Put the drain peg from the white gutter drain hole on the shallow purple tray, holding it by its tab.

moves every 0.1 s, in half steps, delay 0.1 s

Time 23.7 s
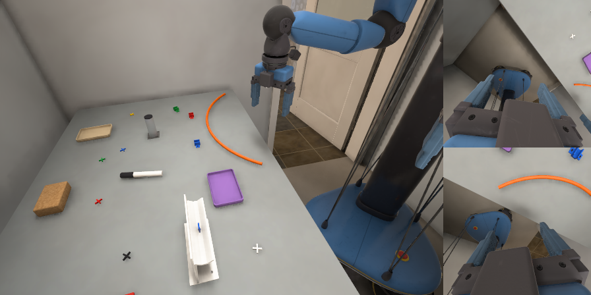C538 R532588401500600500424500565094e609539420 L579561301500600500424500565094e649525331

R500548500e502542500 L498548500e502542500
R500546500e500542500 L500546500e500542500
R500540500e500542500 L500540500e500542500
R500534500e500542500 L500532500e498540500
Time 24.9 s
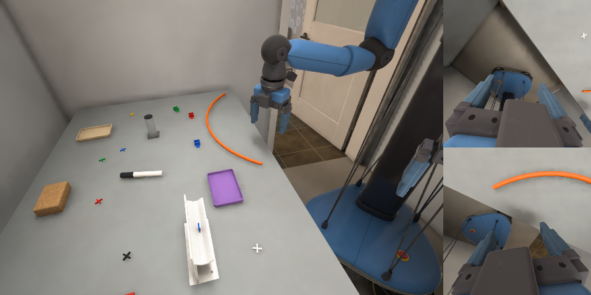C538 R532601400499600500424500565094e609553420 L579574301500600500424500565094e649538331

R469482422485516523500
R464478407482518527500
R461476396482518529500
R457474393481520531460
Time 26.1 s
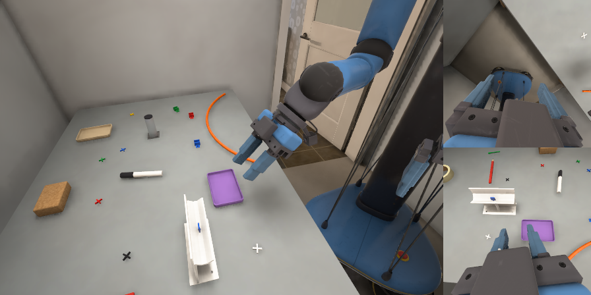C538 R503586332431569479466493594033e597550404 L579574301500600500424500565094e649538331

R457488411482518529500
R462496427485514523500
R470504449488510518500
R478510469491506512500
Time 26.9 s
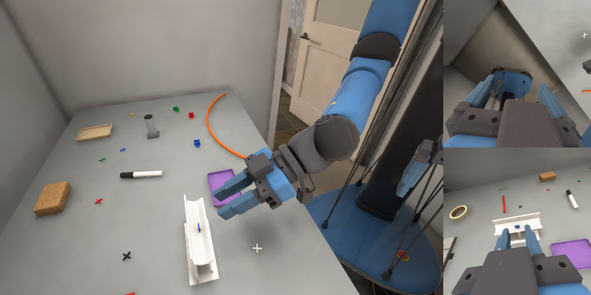C538 R493586314415550482479500598033e589544389 L579574301500600500424500565094e649538331

hold
R484510497
R470522489
R462526488
R462530488
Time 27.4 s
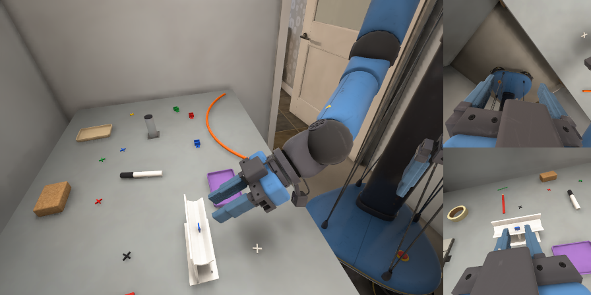C538 R489590313415550482479500598033e584541384 L579574301500600500424500565094e649538331

R467528491
R477524493
R486518497
R492512498
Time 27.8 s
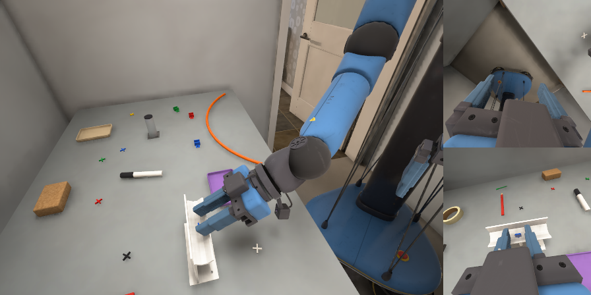C538 R482595311415550482479500598033e579536379 L579574301500600500424500565094e649538331

R496506499
hold
hold
R500500500500500500468
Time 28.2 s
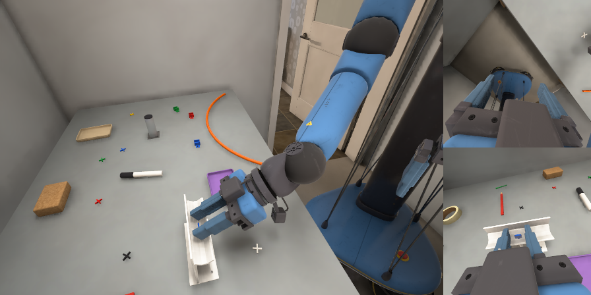C538 R481597310415550482479500598033e577534378 L579574301500600500424500565094e649538331

hold
hold
hold
hold
hold
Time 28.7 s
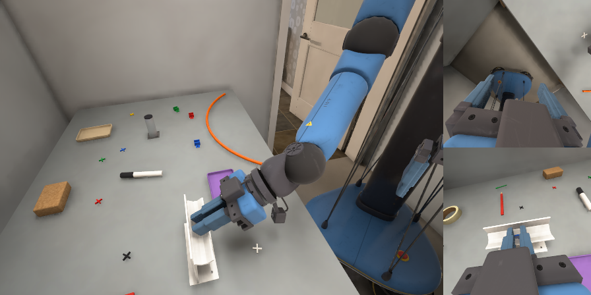C538 R481597310415550482479500598014e577534377 L579574301500600500424500565094e649538331

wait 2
R500492500
R500486500
R500480502
R500472500
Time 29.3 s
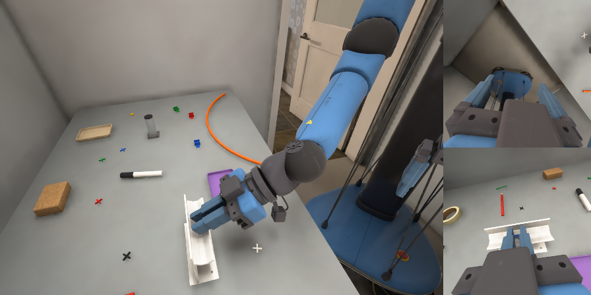C538 R481595310415550482479500598014e577535378 L579574301500600500424500565094e649538331

R500464500
R500460500
R500456500
R502456502
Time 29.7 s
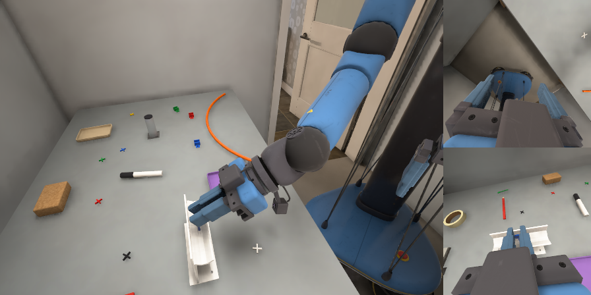C538 R481588310415550482479500598014e579537381 L579574301500600500424500565094e649538331

R500454502
R500450502498502500500
R500446510496510491500
R503446525492516482500
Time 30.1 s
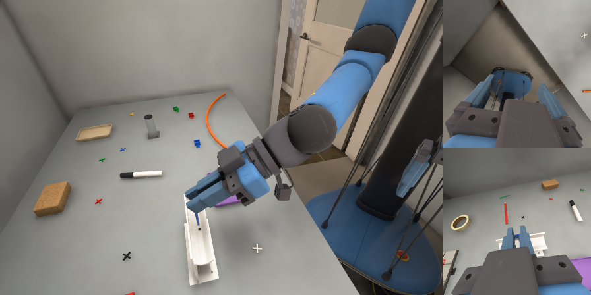C538 R481578311416550482479500598014e581539383 L579574301500600500424500565094e649538331

R508460551484526468500
R515482575480534457500
R519498584479538453500
R519512584478538450500
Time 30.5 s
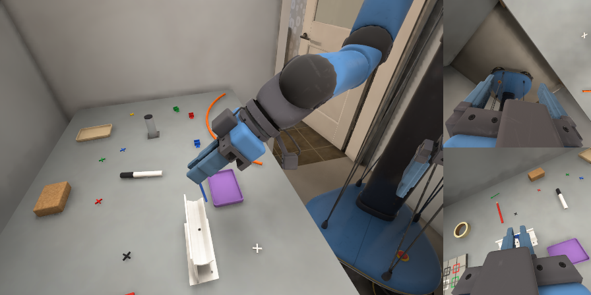C538 R484569323429570491503516599014e579540387 L579574301500600500424500565094e649538331

R518522581478540448500
R518528577478540448500
R517534573478540448500
R518542571478540448500
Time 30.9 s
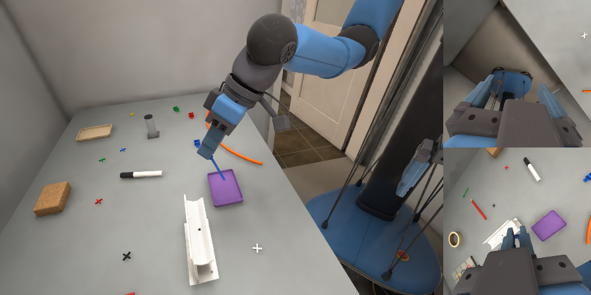C538 R488573338454588494534524591014e575540391 L579574301500600500424500565094e649538331

R519550565478540450500
R518558561476538450500
R516568550476538450500
R514574540479538453500
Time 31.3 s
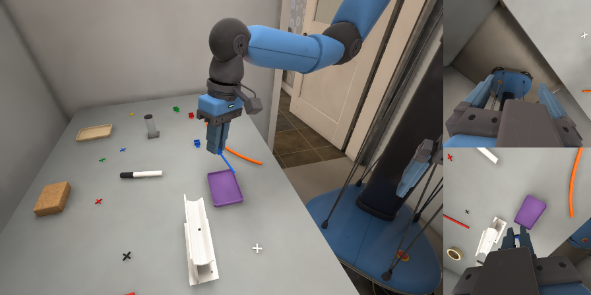C538 R492584353487598486568519571014e569539398 L579574301500600500424500565094e649538331

R511576527482534457500
R507568516483528466500
R504554509490516480500
R503538505495506493500
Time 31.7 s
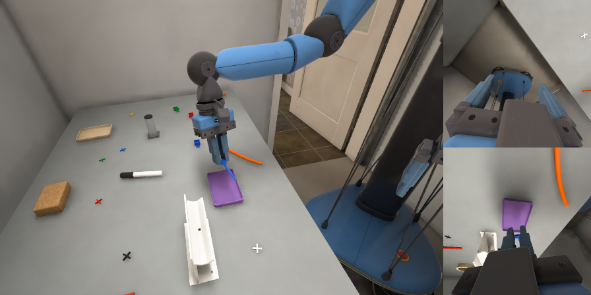C538 R494601359514595471587502549014e561535403 L579574301500600500424500565094e649538331

R502520502
R500508502500500500500
R500502500
hold
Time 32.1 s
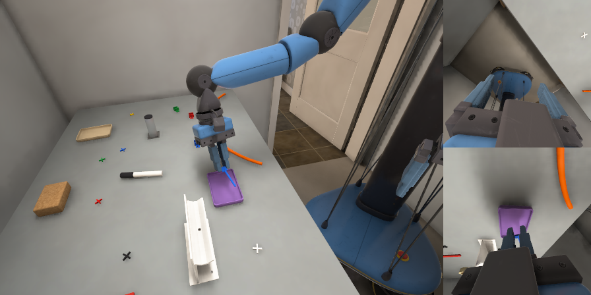C538 R494606360517593469588500547014e558533403 L579574301500600500424500565094e649538331

hold
hold
R500516498
R498534498
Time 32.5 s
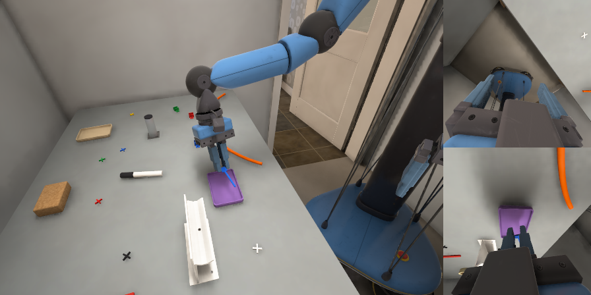C538 R494607360517593469588500547014e558533403 L579574301500600500424500565094e649538331

R498538498
R498534500
R500526500
R500516500
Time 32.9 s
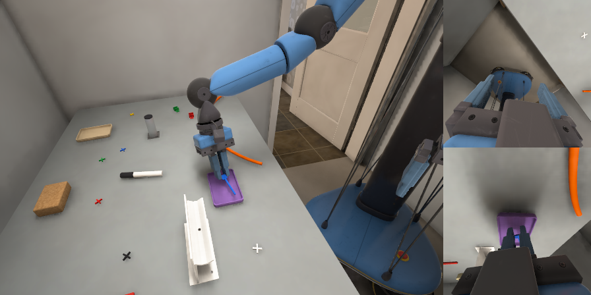C538 R494614359517593469588500547014e555530401 L579574301500600500424500565094e649538331

hold
R500500500
hold
hold
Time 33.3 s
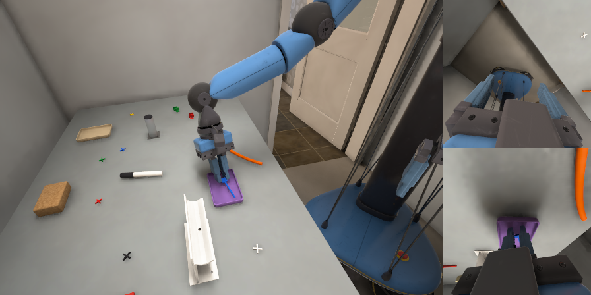C538 R494617359517594469588500547014e553529401 L579574301500600500424500565094e649538331

R500500500500500500512
hold
hold
hold
R500496500
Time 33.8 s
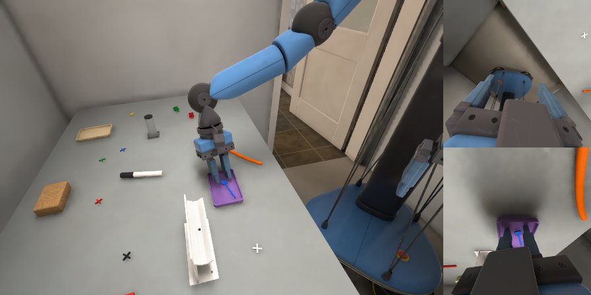C538 R494617359517594469588500547026e553528401 L579574301500600500424500565094e649538331

R500480500
R500460500500500500540
R500438500500500500540
R502426500500500500540
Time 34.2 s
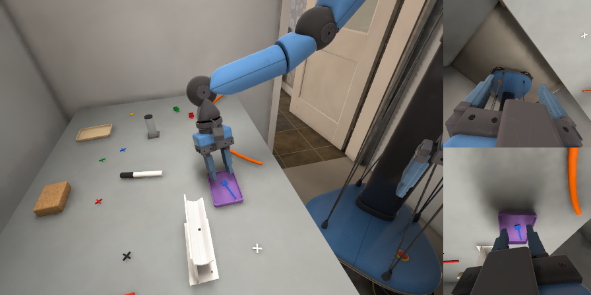C538 R494611359517594469588500547047e556531402 L579574301500600500424500565094e649538331

R502422500500500500540
R502426500
R500442500
R500460500
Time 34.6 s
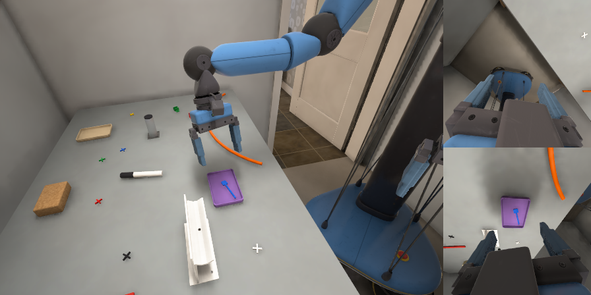C538 R494593359516594469588501547094e560535403 L579574301500600500424500565094e649538331

R500478500
hold
hold
hold
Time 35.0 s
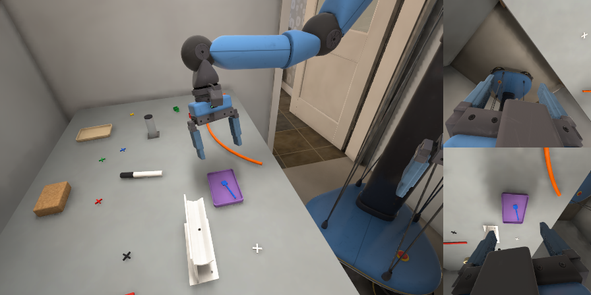C538 R494590359516594469588500547094e560535403 L579574301500600500424500565094e649538331

hold
hold
hold
hold
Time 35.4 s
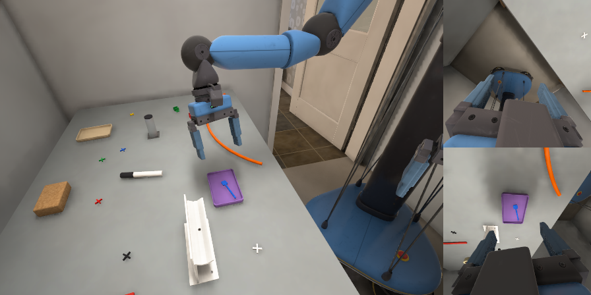C538 R494590359516594469588500547094e560535403 L579574301500600500424500565094e649538331

hold
hold
hold
hold
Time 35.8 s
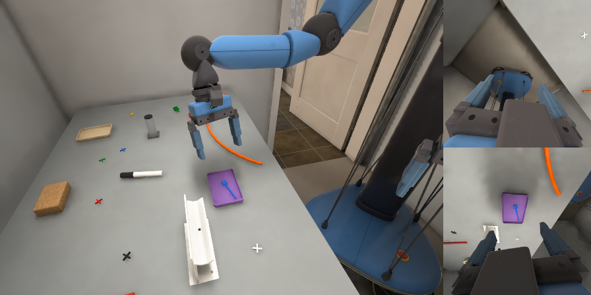C538 R494590359516594469588500547094e560535403 L579574301500600500424500565094e649538331

done
